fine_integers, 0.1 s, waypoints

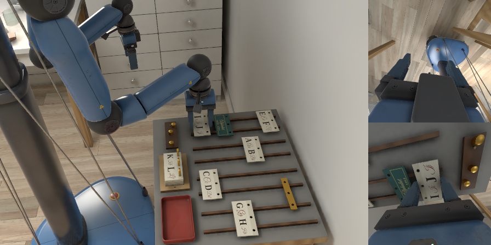R 435 -107 32, 0 0 -100, -97 22 0, 54. L 281 280 90, 0 0 -100, 0 -100 0, 94. Base. Camera 143 -1017 880, 19 73 -66, 95 -29 -5
43504,-10701,3161,19543,-24542,0,5371,28122,28007,9020,-31415,-1,6,9400,0,0,0

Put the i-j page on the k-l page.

42517,-11725,5935,19647,-24454,-49,5071,28158,27949,9057,-31415,-1,2,9400,40,-22,4
